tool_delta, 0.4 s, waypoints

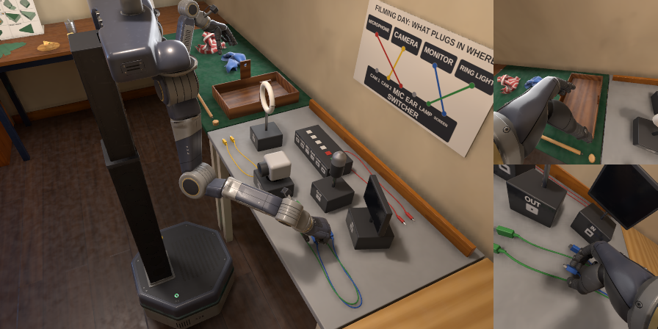R 212 981 724, -3 99 10, 97 0 24, 22, tips 15 28 125, 24 65 125, 6 65 125, -10 41 66, -21 39 60. L -95 650 1513, 36 91 -21, -51 0 -86, 96, tips 15 12 123, 21 -106 124, 4 -106 125, -13 -107 122, -28 -104 102. Base. Camera 1011, -1 67 75, 100 1 0

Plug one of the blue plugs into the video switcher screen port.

R500491502500500500499t500499500i500500500m500500499r500500500l500500499 L500500500 B500500500
